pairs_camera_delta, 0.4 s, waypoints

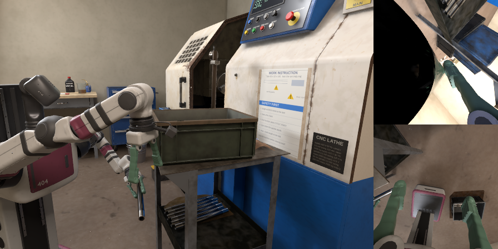R -114 129 639, 5 97 24, -45 23 -86, 100. L -250 364 1190, 47 70 -53, 84 -54 3, 29. Camera 1151, 1 -98 -21

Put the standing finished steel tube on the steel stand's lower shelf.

R: position x=-1 y=+47 z=+11 rotation rx=+0.1 ry=+0.0 rz=-0.5 | L: position x=-1 y=+40 z=+8 rotation rx=-0.1 ry=+0.0 rz=+0.1 grip=-29
